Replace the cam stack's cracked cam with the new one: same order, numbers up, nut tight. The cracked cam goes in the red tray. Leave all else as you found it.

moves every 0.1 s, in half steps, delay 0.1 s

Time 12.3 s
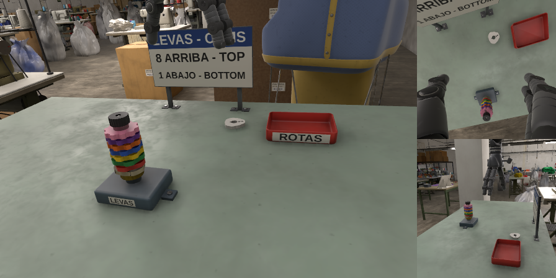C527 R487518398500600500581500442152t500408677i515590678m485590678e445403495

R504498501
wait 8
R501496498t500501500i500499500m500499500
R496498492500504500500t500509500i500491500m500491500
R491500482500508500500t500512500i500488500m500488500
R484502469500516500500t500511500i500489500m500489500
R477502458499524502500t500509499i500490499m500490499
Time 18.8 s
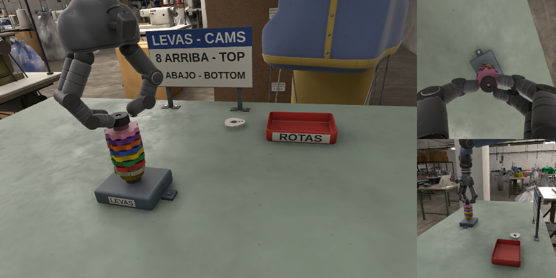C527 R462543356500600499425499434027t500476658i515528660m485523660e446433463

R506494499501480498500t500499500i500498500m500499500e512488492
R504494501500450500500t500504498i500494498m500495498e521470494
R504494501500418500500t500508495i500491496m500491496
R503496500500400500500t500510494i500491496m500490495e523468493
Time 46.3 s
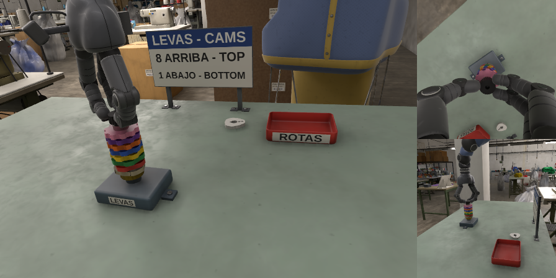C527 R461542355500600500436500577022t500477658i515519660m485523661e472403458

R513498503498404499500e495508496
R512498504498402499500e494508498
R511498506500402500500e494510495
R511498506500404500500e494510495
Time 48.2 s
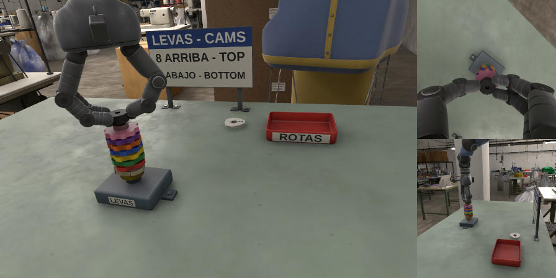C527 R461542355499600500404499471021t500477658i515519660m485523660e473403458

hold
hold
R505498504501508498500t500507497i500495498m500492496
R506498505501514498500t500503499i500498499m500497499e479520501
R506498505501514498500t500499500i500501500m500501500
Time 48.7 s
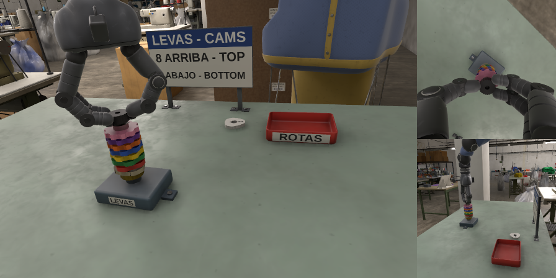C527 R462542355499600500404499473021t500477658i515519660m485523660e472403458

R506498505501520498500t500498500i500502500m500502500
R505498504500554500500t500496500i500503500m500503500
R503498503500590500500t500495500i500503500m500503500
R502498501500610500500i500503500m500503500
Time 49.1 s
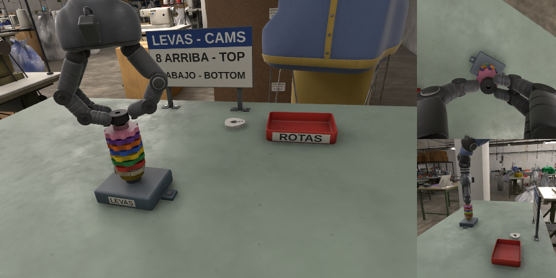C527 R462542355500600500400500494026t500475658i515522660m485526661e468406459

R502498501500614500500t500498500i500502499
R504498501500610500500m500500499
R503498500500606500500i500502500
R504498498502606501500
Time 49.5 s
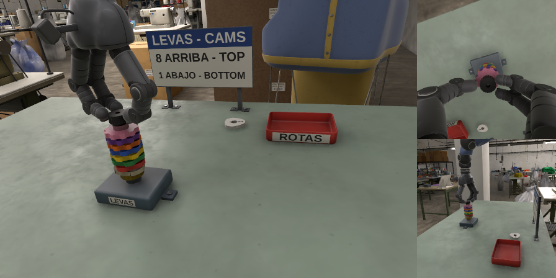C527 R462542356500600500427501568033t500472658i515525659m485528661e459415461

R501498498502606501500e478542492
R503498500500606500500
R502496501500606500500
R500496503500604500500e481538495
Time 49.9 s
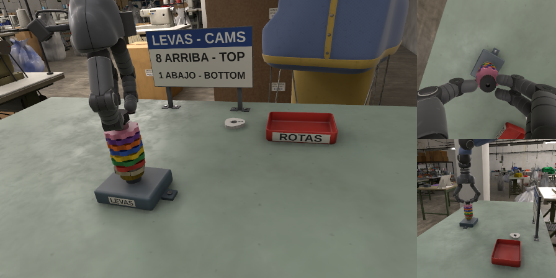C527 R462542355500600500497500600033t500472658i515526660m485527660e453423462

R502496501500602500500
R503498500500600500500
R503498500500600500500
R502498501501602498500e489534491
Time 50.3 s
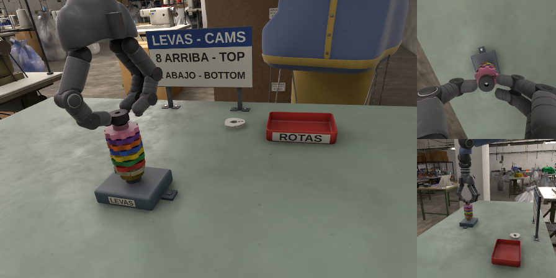C527 R461542355500600499567500575033t500472658i515526660m485527660e448430462

R503498503502602501500
R504496501502600501500
R504496501500600500500
R502496501500602500500e490528497
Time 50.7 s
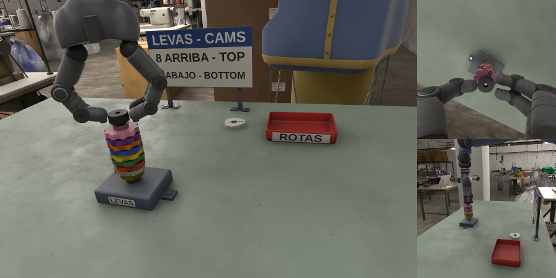C527 R461542356500600500600500509033t500472658i515526660m485527660e445436462

R503498503500602500500
R504496501500600500500
R503498503500598500500
R504498501500598500500e495524493
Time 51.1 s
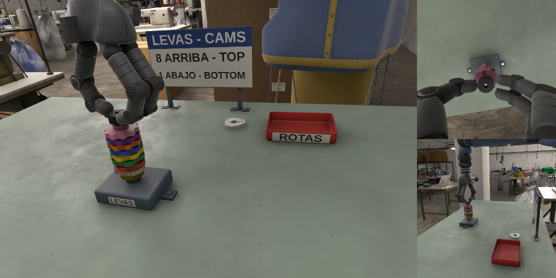C527 R461541356500600500579500439033t500472658i515526660m485527660e443442462

R504498501500598500500e501512493
R506498502500596500500e502506494
R506498502500596500500e502506494
R504496501500596500500e502506494
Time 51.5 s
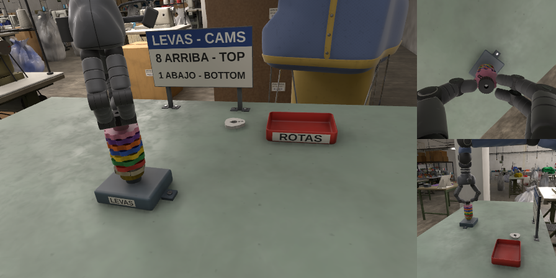C527 R462542356500600500519500402033t500472658i515526660m485527660e442444462

R503496500500596500500e502506494
R503498500500596500500e502506494
R504496501500596500500e502506494
R504498501500576500500
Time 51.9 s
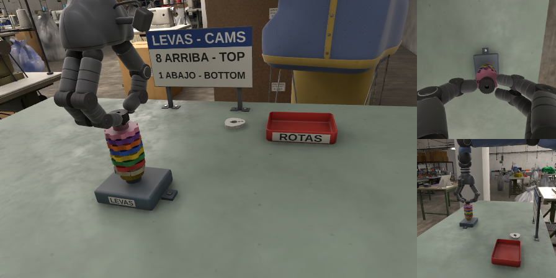C527 R462542356500600500450500413033t500472658i515526660m485527660e442444462

R504496501500538500500e501504496
hold
hold
hold
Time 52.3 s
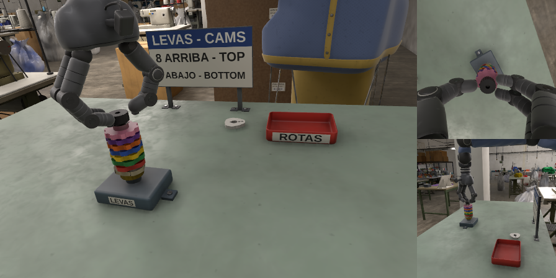C527 R462541356500600500423500436033t500472658i515526660m485527660e442444462

R503498500500494500500t500505500i500495500m500495500e505496497
R504498501500490500500e507490498
R504496501500488500500e505494497
R504496501500482500500t500503500i500495500m500501500
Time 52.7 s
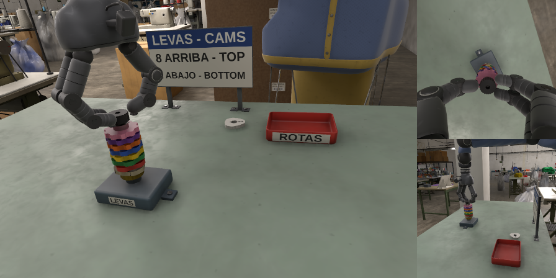C527 R462542356500600500426500433027t500475658i515523660m485525660e443443462

R503496503500452500500i500495500m500500499
R503496503499418502500t500502500e508482499
R502498501499402502500t500500499i500499499m500496499
R502498501500398500500t500503498i500498498m500494498
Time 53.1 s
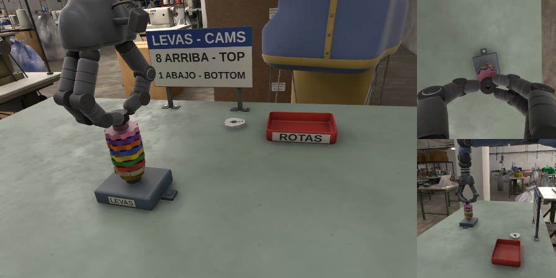C527 R462542356500600500453500412023t500477659i515520660m485525660e443440462

R500496500500398500500t500506496i500496497m500492497e514476496
R500498500500398500500t500506497m500494498
R500496500500400500500t500507497i500496499m500494498
R500496497500400500500e517476495
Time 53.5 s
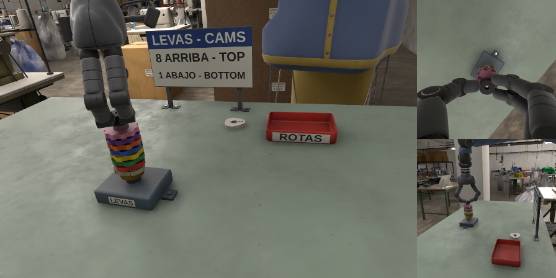C527 R462542356500600500526500404021t500477658i515518659m485523659e446434462

R501498496500398500500
R501498496500398500500e522472492
R501498496500398500500
R502498494499398502500e525470492
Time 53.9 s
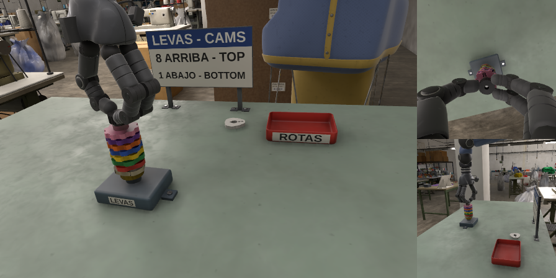C527 R461541357500600500585500447021t500476658i515517659m485522659e449428462

R503498493500396500500
R506498492500394500500
R506498492498392499500e530470488
R509498492498392499500e534466489
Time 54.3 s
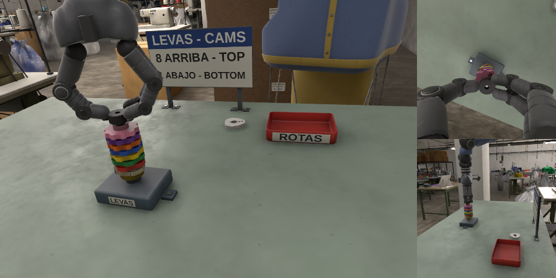C527 R461541357500600500598500521021t500476658i515518659m485522660e454421462

R511498493499394502500e537468486
R512498492499392502500e537470486
R513500493500388500500e540470486
R515500494500388500500e541472484
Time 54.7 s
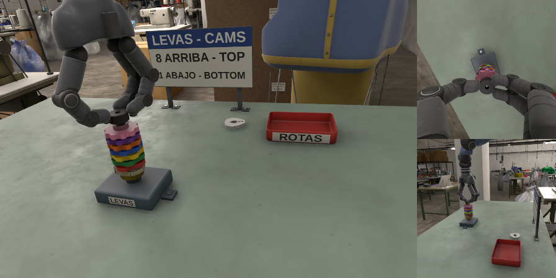C527 R460541356500600500554500584021t500477658i515518659m485522660e461412461

R515500497500388500500e543472485
R517500498500392500500e541474487
R517498501500398500500e530482488
R516498503498402499500e511494493
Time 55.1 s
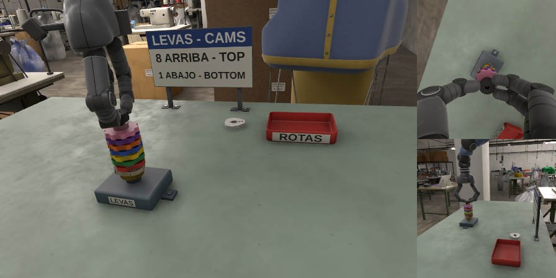C527 R460541355500600500476500597021t500477658i515519659m485523660e471405458

R515498504498402499500e501504496
R513498503500402500500e498508496
R513498503499404502500e498508496
R512498504500404500500i500493497m500493497e498506496
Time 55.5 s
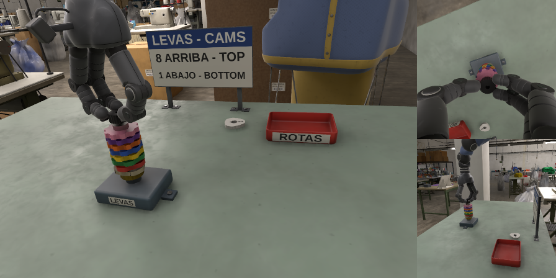C527 R461541355500600500418500557021t500478658i515520660m485523660e473403458

R511498506500404500500e497508495
R509498505500402500500e495508496
R509496505500424500500e495508496
R507496503500464500500e497508495
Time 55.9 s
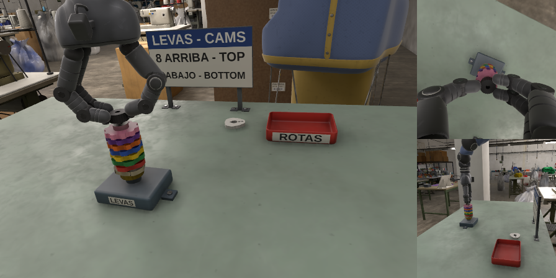C527 R462541355500600500401500489021t500478658i515520660m485524660e473403459

R507498503e498508493
R507498503500500500500e498510493
Re498510493
hold
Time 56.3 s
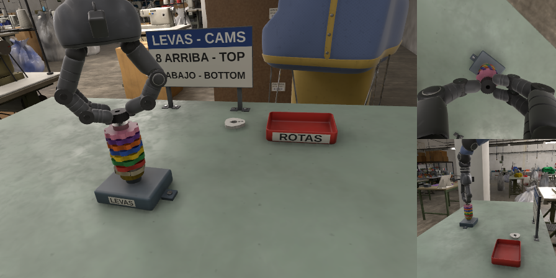C527 R462541355500600500404500472021t500478658i515520660m485524660e472402459

R506494505
R506484505e493508499
R512474502e489510501
R518468497e484514500
R529472490500504500500t500504498i500495497m500493498e485522493
